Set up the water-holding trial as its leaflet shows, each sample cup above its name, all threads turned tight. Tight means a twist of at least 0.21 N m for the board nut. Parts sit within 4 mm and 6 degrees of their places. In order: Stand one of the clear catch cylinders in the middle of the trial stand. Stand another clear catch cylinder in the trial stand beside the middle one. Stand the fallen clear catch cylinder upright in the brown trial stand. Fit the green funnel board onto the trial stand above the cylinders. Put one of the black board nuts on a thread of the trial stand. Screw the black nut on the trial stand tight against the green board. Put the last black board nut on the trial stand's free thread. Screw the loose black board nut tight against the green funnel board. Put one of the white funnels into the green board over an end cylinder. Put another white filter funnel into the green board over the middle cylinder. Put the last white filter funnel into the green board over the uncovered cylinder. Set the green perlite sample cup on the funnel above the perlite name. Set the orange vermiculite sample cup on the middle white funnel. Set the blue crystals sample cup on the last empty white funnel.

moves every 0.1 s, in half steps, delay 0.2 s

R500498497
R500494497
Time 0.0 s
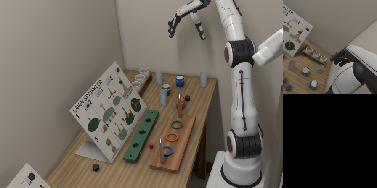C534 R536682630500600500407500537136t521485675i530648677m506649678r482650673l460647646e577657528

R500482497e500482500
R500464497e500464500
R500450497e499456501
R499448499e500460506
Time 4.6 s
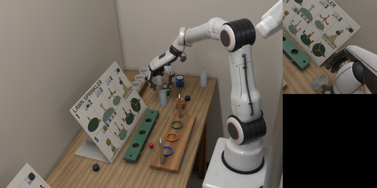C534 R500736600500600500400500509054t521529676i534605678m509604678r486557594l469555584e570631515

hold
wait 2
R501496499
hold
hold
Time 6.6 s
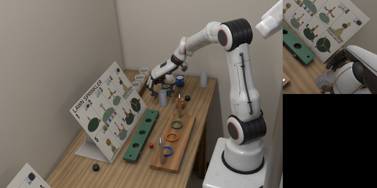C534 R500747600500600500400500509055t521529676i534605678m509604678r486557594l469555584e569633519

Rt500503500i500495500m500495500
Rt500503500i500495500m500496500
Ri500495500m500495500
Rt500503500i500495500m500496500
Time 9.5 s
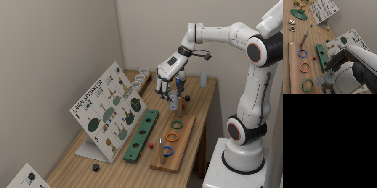C534 R513719551499600502412500453034t522537676i534591678m509592678r486561580l469559572e585629481

R503554497499498499500
R500526500
hold
R501498499
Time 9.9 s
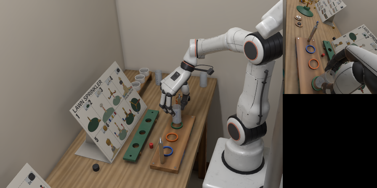C534 R515736549501600500413500451034t522537676i534591678m509592678r486561580l469559572e583628486

hold
hold
R500504500
R500508500
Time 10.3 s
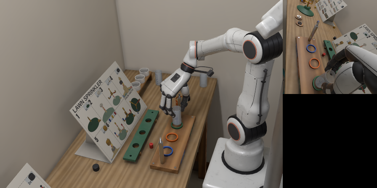C534 R515736548500600500413500451034t522537676i534591678m509592678r486561580l469559572e583628486

R500510500
R500510500
R500512500
R500512500
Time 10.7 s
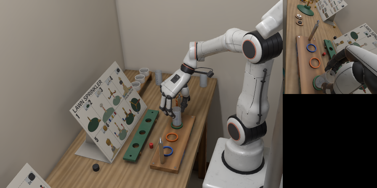C534 R515738549500600500413500451034t522537676i534591678m509592678r486561580l469559572e582628487

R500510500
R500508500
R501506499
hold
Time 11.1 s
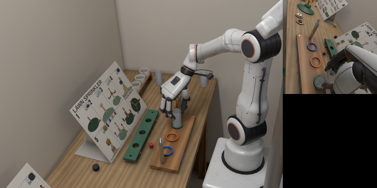C534 R515741549500600500413500451034t522537676i534591678m509592678r486561580l469559572e582628488

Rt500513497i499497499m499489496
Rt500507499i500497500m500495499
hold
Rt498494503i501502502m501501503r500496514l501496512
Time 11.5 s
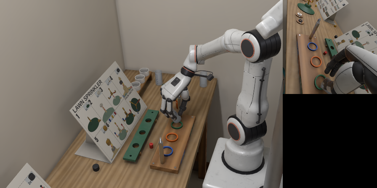C534 R515741548500600500413500451012t523551673i533583676m508584675r486561580l469559572e582628488

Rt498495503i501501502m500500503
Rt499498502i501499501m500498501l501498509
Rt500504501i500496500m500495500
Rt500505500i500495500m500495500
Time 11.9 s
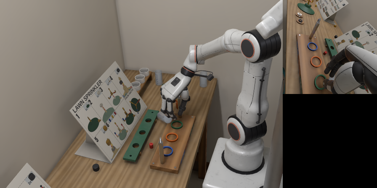C534 R515741548500600500413500451015t521547676i534584678m509584678r486557591l470555582e582628488

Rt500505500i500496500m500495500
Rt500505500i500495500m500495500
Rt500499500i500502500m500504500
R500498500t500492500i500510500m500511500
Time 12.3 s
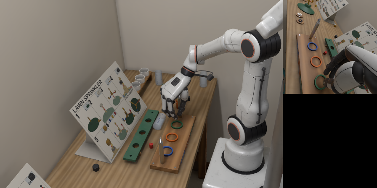C534 R515741548500600500413500451003t522553677i534578678m509578678r486557594l470555585e582628488

Rt500486500i500515500m500516500
R500498500t500483500i500516500m500516500
Rt500483500i500517500m500516500
Rt500488500i500513500m500511500
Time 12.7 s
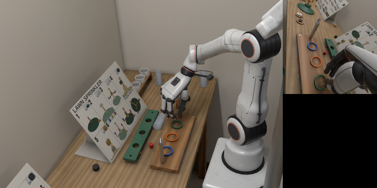C534 R515741548500600500413500451020t522546677i534587678m509588678r486557594l470555585e582628488

Rm500506500
R500498500
R500494500
R500478500
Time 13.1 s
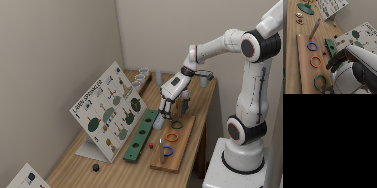C534 R515741548500600500413500451054t521529677i534605678m509604678r486557594l470555585e582628488

R501460499
R501442501
R501428504
R508414517499504499500
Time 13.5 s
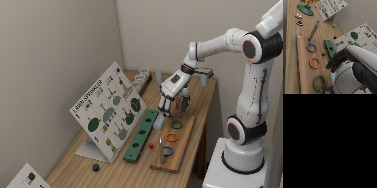C534 R515735548500600500413500451055t521528677i534605678m509605678r486557594l470555585e584628484

R516406531499508499500
R529416556499514499500
R538438577499518499500
R545466593499520499500
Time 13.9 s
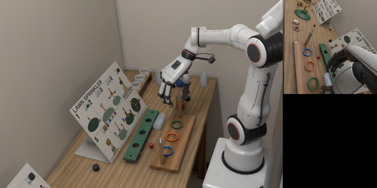C534 R517719552500600501412500453055t521528677i534605678m509605678r486557594l470555585e585629481

R550486599499522499500
R553498601500524497500
R553502601500524497500
R550502601503524497500
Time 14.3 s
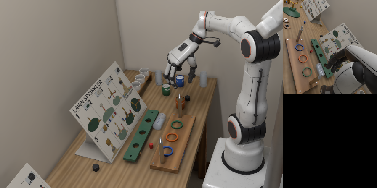C534 R526709570499600500406499467055t521528677i534605678m509605678r486557594l470555585e581628488

R550502601503524497500
R550508599503524497500
R553516601504526499500
R552526597503526500500
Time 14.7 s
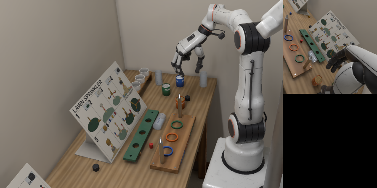C534 R537709595500600499401500486055t521528677i534605678m509605678r486557594l470555585e579629506

R549536594503526500500
R548548593504526499500
R545554587504524499500
R542562581504524499500
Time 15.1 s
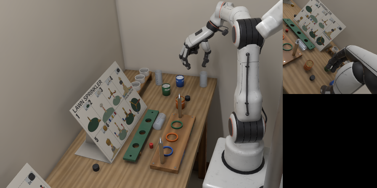C534 R547716616500600498400500506055t521528677i534605678m509605678r486557594l470555585e580633521

R541566577504524499500
R534558564504520499500
R527546549504516499500
R514524526
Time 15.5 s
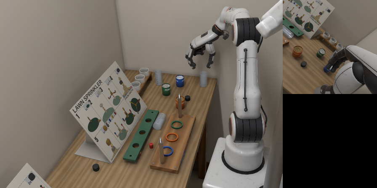C534 R556729634500600498403500523055t521528677i534605678m509605678r486557594l470555585e583639535

R505510509504504499500
R503502500504502499500
R501500499
hold
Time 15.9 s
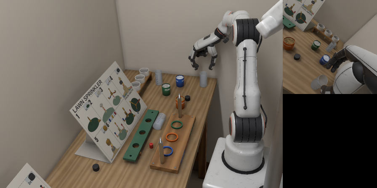C534 R558733639500600499404500528055t521528677i534605678m509605678r486557594l470555585e584640537

R499512496
R500530494
R500542494
R500546497
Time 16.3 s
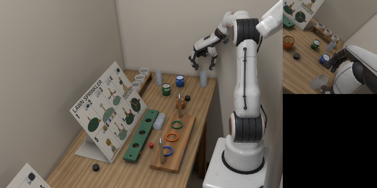C534 R558735639500600500404500528055t521528677i534605678m509605678r486557594l470555585e584640537

R500540497
R500534497
R500520497503500500500
hold
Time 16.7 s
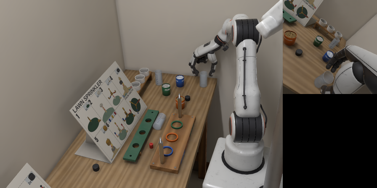C534 R559745639500600500404500528055t521528677i534605678m509605678r486557594l470555585e584642540

hold
hold
hold
Rt500507500i500496500m500496500
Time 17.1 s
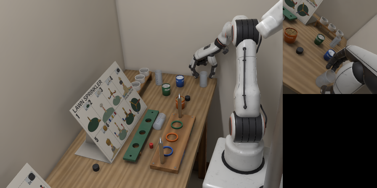C534 R558747639500600501404500528055t521528677i534605678m509605678r486557594l470555585e584642540

Ri500495500m500495500
Rt500506500i500495500m500495500
Rt500504500i500495500m500495500
Rt500504500i500495500m500495500
Rt500504500i500495500m500495500
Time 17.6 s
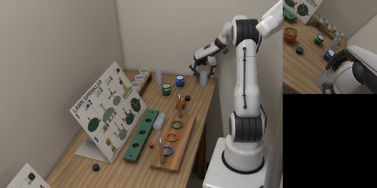C534 R558747639500600501404500528042t522536677i534599678m509599678r486557594l470555585e584642540

Rt499500500i500495500m500495500
Rt500502500i500499500m500499500
Rt500509498i499498499m500498499r500500498l500501498
Rt501515496i499496499m500496498r500500496l501500496
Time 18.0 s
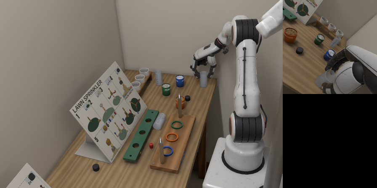C534 R558747639500600501404500528036t521536677i534594678m509594678r486557594l470555585e584642540

R499492496500498500500t501516496i499494498m500493497r500500496l501501496
R493474487500496500500i499492498m500492497r500500496l501501496
R486454471500492500500r500500496l501501496
R477440450500486500500r500501496
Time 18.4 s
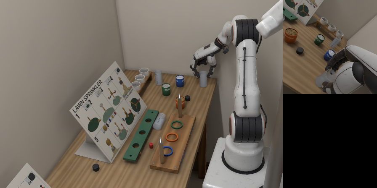C534 R558745638500600501404500527034t522540676i534595678m509595678r486557589l470556580e584641538

R467430434500480500500r500501496l500501497
R463426427499478499500
R463426424497476500500r500501496l500501497
R465426420497476500500
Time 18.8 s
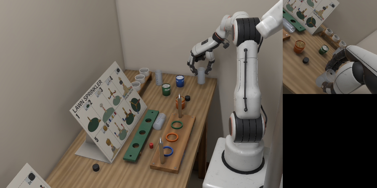C534 R552731625501600502401500514034t522540676i534595678m509595678r486558584l470558576e581635526

R466430416497476500500r500501497l500501498
R472438410496476501500
R475450402494474500500r499502498l500501499
R484464394494474500500
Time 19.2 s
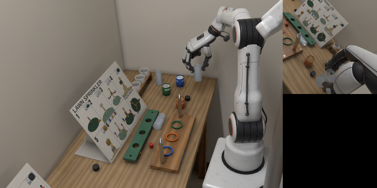C534 R546716608500600503400500497034t522540676i534595678m509595678r486559581l469559573e580630511

R485480392494476500500
R481492391496476501500
R471498392496476499500
R460500395496474499500
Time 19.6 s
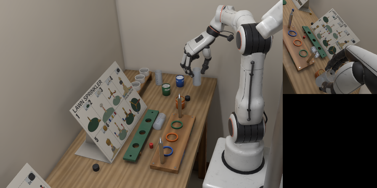C534 R543711588500600503402501481034t522540676i534595678m509595678r485560580l469559572e580628499

R450500399494476500500
R443500403494476500500
R437500405496476501500
R434500408496476501500
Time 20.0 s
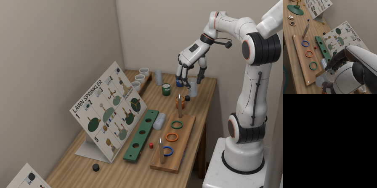C534 R533711563501600502408502461034t522540676i534595678m509595678r485560580l469559572e582629480

R434500411496478501500
R434506411497478503500
R434518414497478503500
R441540421497480503500
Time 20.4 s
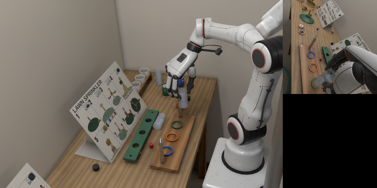C534 R520712543501600502416502446034t522540676i534595678m509595678r485560580l469559572e589630473

R452562435496482504500
R467582454496488504500
R479590473499494504500
R492576489499498504500
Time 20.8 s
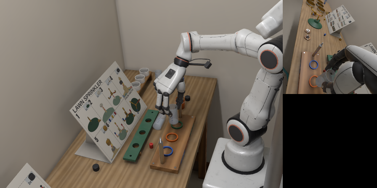C534 R510725528502600501424502435034t522540676i534595678m509595678r485560580l469559572e592630477

R499550496
R500524500
hold
hold
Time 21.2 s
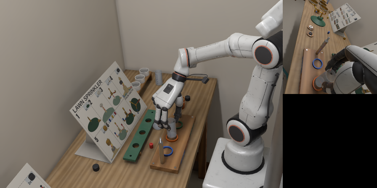C534 R509736527501600500424501434034t522540676i534595678m509595678r485560580l469559572e589629480

hold
R503502503
R504506504500500503500
R504510504
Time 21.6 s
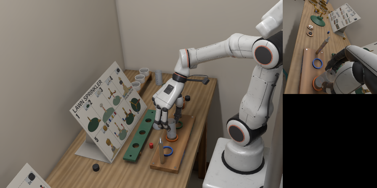C534 R508736527500600500424500435034t522540676i534595678m509595678r485560580l469559572e589629480

R506510503
R503510503
R501510501
R500512500
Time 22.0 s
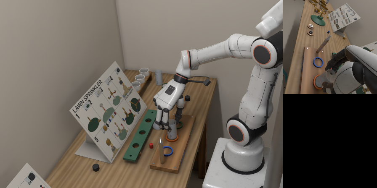C534 R509739528499600500424499435034t522540676i534595678m509595678r485560580l469559572e588629481

R500510500
R500506500
hold
hold
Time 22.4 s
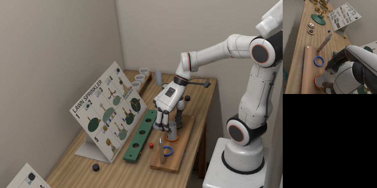C534 R509741528499600500424499435034t522540676i534595678m509595678r485560580l469559572e588629482

Rt502512498i499494499m499493498
R501498501t501505499i500497499m500497499
Rt500500499i500501500m500501500
R500498500t499499500
Rt500499500i500502500m500502500
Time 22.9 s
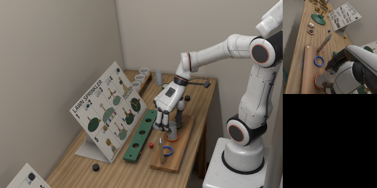C534 R509741528499600500424499435035t522538677i534595678m509595678r485560580l469559572e588629482

Rt500498500i500502500m500502500
R501498501t500496500i500504500m500504500r500500501l500500501
R500492500t500492500i500507500m500507500r501496504l500500504
R500476500m500506500r500497509l501497507
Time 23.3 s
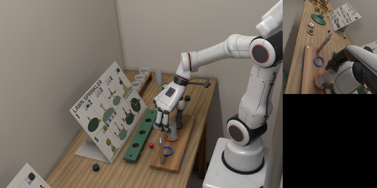C534 R509741528499600500424499435039t522537677i534597678m509597678r485560580l469559572e588629482

R500458500r500499506l501498504
R500444506500502500500r500500504l501498506
R497434514497506500500r500500503l501498504
R492440538493516501500r500500503l501498504
